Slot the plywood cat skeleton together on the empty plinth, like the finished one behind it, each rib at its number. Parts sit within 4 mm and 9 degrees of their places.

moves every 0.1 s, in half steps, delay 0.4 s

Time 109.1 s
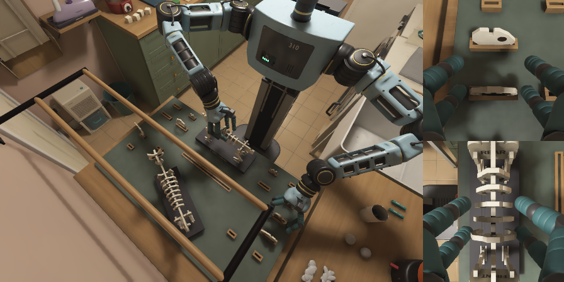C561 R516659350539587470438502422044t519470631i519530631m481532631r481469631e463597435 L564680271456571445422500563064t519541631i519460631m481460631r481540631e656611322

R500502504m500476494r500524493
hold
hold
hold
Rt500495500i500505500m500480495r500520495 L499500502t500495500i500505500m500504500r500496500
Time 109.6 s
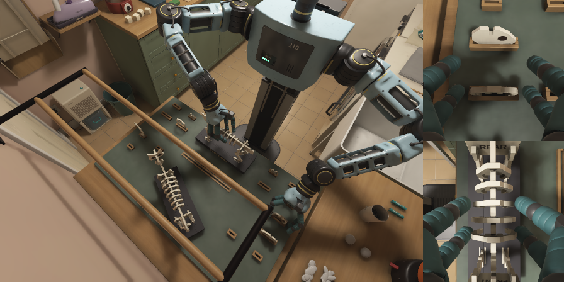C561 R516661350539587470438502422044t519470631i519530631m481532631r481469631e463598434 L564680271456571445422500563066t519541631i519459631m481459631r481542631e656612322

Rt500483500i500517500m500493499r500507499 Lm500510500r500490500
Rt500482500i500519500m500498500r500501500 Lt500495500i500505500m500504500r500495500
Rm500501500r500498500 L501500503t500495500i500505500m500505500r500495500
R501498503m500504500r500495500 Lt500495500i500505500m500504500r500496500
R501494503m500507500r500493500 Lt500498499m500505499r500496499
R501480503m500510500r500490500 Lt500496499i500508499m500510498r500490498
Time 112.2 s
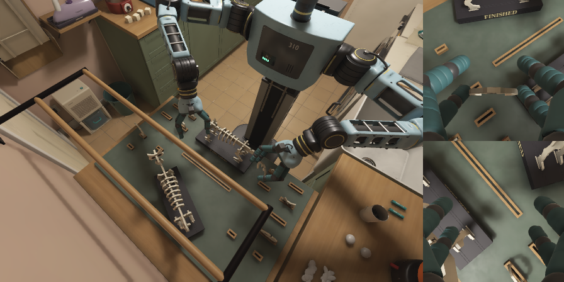C561 R483650346506587451401501488082t519451631i519549631m481549632r481451631e462590448 L539641309431571486481500598047t519532631i519468631m481466632r481534632e652603319

R463528569499552502500 L436502597502554501500
R465530570500552500500 L436510597502552501500m500511498r500489498
R466532573500552500500 L436514597501552503500
R466530573500550500500 L439518595501552503500m500512498e406512485
R469532572500548500500 L440520594501550503500r500488498e404512491
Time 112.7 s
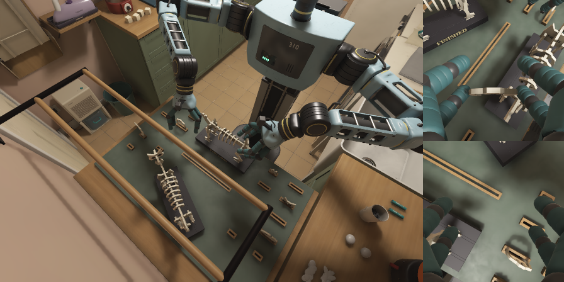C561 R475654355491587451402500519082t519451631i519549631m481549632r481451631e461591454 L528636326430571508512500599047t519532631i519468631m481466631r481534631e642601315

R474536561500542500500 L445530585500546500500
R481542548502532501500 L452540575500540500500m500513498
R489542530502520501500 L464550557500530500500r500487498
R495536515e499506493 L476556540501520503500
R499524506 L488556523499512502500m500514498
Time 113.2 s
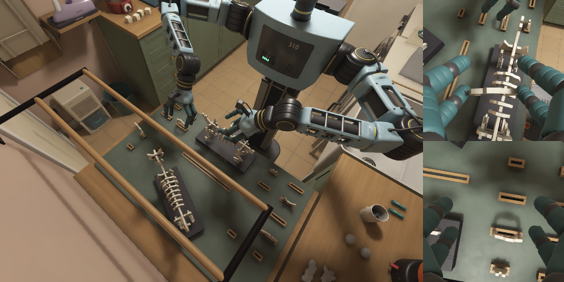C561 R467661369474587457415501553082t519451631i519549631m481549632r481451631e461595465 L514640346438571534548499588047t519532631i519468631m481466631r481533631e621604311

L497554512r500486498
R504504502 L500546504m500515498
L503536503
L502522501r500485498
L502512501m500515498
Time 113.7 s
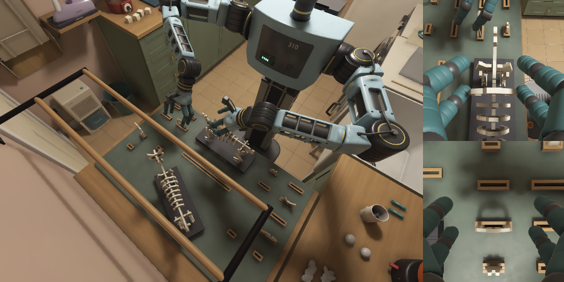C561 R464668374469587461422500563082t519451631i519549631m481549632r481451631e461597466 L508649356445571544562500578047t519532631i519468631m481466631r481533631e612609312

hold
Lm500516497r500484497
hold
hold
Lm500517497r500483497
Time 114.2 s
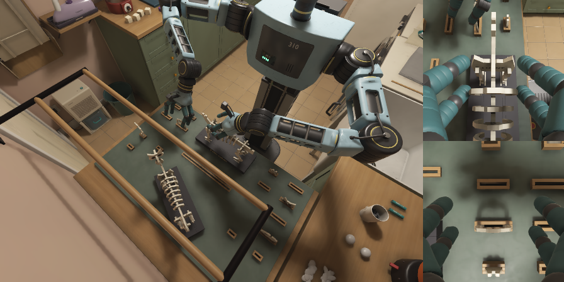C561 R465668374469587461422500563082t519451631i519549631m481549632r481451631e461597466 L508655356445571545563500578047t519532631i519468631m481467631r481534631e612611312

hold
R503498499 L504500500
Lr500482496
Lm500518496
hold
L504498502r500482496
Lr500481496
Lm500519496
hold
R504502502t500505500i500496500m500497500r500504500
R504516502 L502502501495500496500r500480496
R504534502t500505500i500496500m500496500r500504500 L502504501492500492500m500520495r500480495
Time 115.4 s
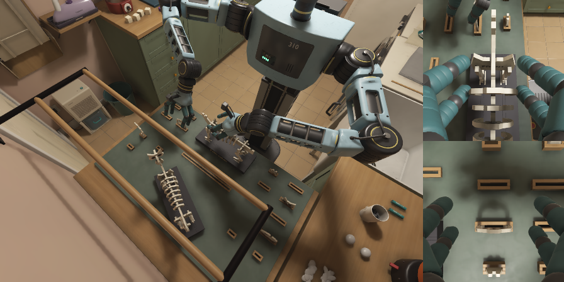C561 R465668374469587461422500563082t519451631i519549631m481549632r481451631e461597465 L508655356445571544563500578047t519532631i519468631m481467631r481533631e612611312

R502550501i500496500m500496500r500504500 L502508501491500492500
R502560501t500501500i500499500m500499500r500501500 L502510501
R502556501t500505500i500493500m500494500r500507500 L502512501497500497500r500479495
R503544503t500501500i500498500m500498500r500502500 L502514501m500521495
R504526502t500503500i500495500m500495500r500505500 L502516501
Rt500498500i500501500m500501500r500499500 L504516502
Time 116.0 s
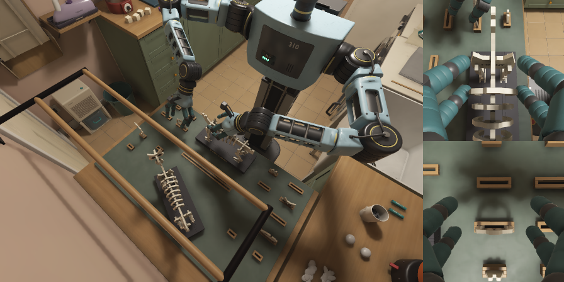C561 R465673374469587461422500563072t519457631i519544631m481545632r481456631e461599464 L508656356447574542563500578047t519532631i519468631m481467631r481533631e611610312

R502504501 L504516502r500478495
L504516502m500522495
L502512501
hold
Lm500523494r500477494
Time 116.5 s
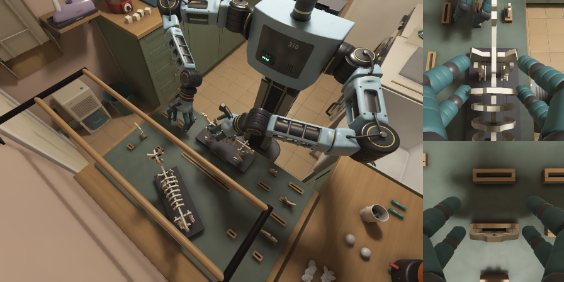C561 R465680374469587461422500563066t519459631i519541631m481541632r481459631e460601462 L508659356448575542563500578047t519532631i519468631m481467631r481533631e610611312

hold
hold
R502500501t500510500i500496500m500490500r500504500 Lt500512500i500488500m500511498r500489498
Lt500519500i500481500m500501500r500498500
R502502501t500505500i500495500m500496500r500504500 Lm500498501r500502501
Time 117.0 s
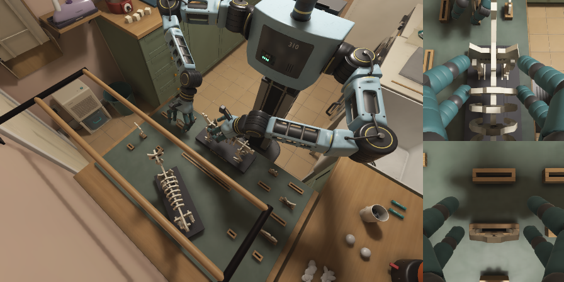C561 R465680374469587461422500563069t519457631i519542631m481543632r481458631e460601462 L508661356448575542563500578047t519532631i519468631m481467631r481533631e610612312

Rt500503500i500495500m500496500r500504500 Lm500496501r500505501
Ri500495500r500505500 Lm500493501r500507501
Ri500495500 L502494501m500489500r500511500
Rt500502499i500497499m500496499 L502480501m500488499r500512499
R502496501t500506499i500493499m500490498r500509499 L504464502m500491499
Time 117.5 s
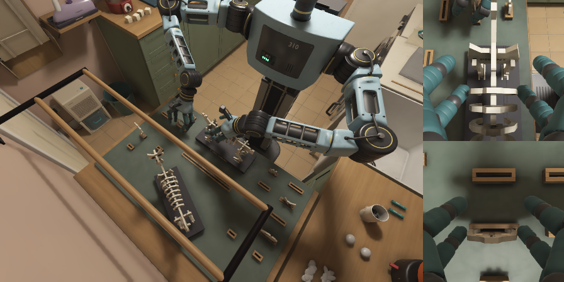C561 R465681374469587461422500563055t519466631i519537631m481535632r481462631e460601462 L508661356448575542563500578082t519550631i519451632m481464632r481536632e610612312

R502482501t500499500i500499500m500498499r500504499 L510448498498500499500r500506499
R504464502r500505499 L521440492497500497500
R504438500r500506499e503472514 L550446471493500491500
R509416500499494502500t500499500m500497500 L581456455489500486500e562460492
R523404493500480500500i500501500m500496500r500506500 L605470439485500480500
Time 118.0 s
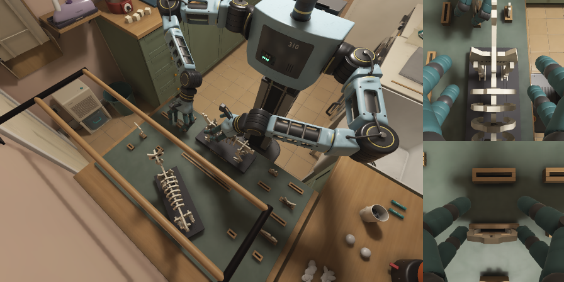C561 R465680374469587461422500563044t519470631i519530631m481534631r481463631e460601462 L508657356448575542563500578084t519550631i519450631m481451632r481549631e610610312

R536398487502466501500m500495500r500506500 L620480430484500478500m500499500
R547400483502454501500m500494500r500506500 L625496428483500475500
R550404480500450500500r500507500 L625512428483500475500
R550408480500448500500m500493499 L623532429483502475500
R551412479500446500500m500492499r500507499 L619548432482502477500
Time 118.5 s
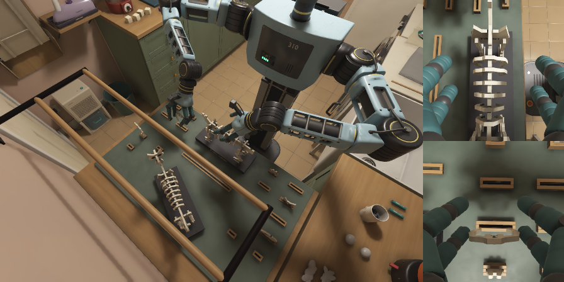C561 R467666373472587459418500557049t519467631i519532631m481536631r481465631e461596466 L522649348455582536563501578084t519550631i519450631m481450631r481550631e622604311

R553416479500446500500r500507499 L614564434484502478500
R553420479500446500500m500491499r500508499 L610576439484500478500
R553428479498446499500 L605584439485500478500
R553438479498446499500m500490499 L601586444485500480500e556510522
R553450479499446497500r500509499e501480478 L582582453487500484500
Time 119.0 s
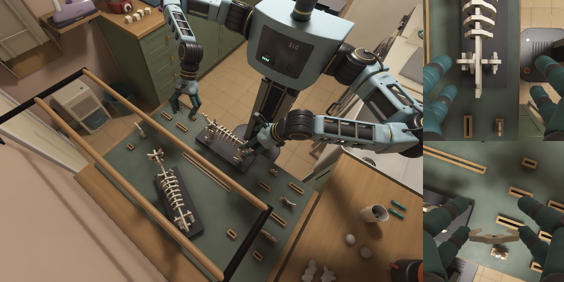C561 R476650370485587453404500529049t519467631i519532631m481535631r481466631e462592468 L543654335466590527563501578084t519550631i519450631m481450631r481550631e636603313

R551462479501448498500m500490499e500480470 L560574467490500487500
R551474479500448500500m500489499r500509498e499482467 L537560481
R551486479500448500500r500510498 L518546493
R551498479498446499500m500488498 L507528499
R550508480498446499500r500511498 L504514502498500499500
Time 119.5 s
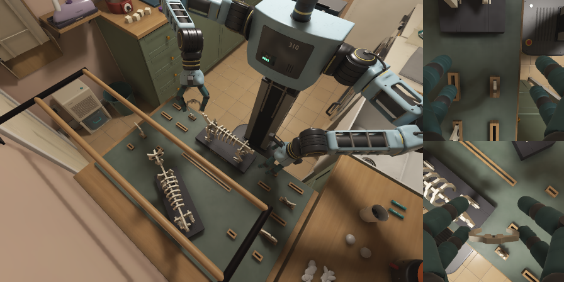C561 R487637365505587451400500490049t519467631i519532631m481535631r481466631e463588465 L563671323478596518563500578084t519550631i519450631m481450631r481550631e650606318

R550518480498446499500m500488498
R551522479500446500500m500488498
R553526479500448500500r500512498
R551528479501448498500m500487498
R547536481499452497500r500513498
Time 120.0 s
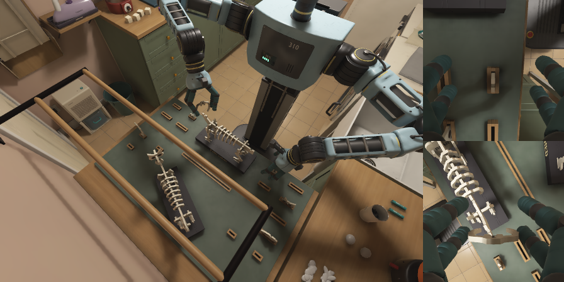C561 R497636360522587455410500456049t519467631i519532631m481534631r481465631e462587458 L565677322480597517563500578084t519550631i519450631m481450631r481550631e651607318

R542546483498458499500e502518446
R533554488498468499500m500486498r500514498e501520457
R523558493500478500500e501516468
R514560497500486500500
R506558501r500515498
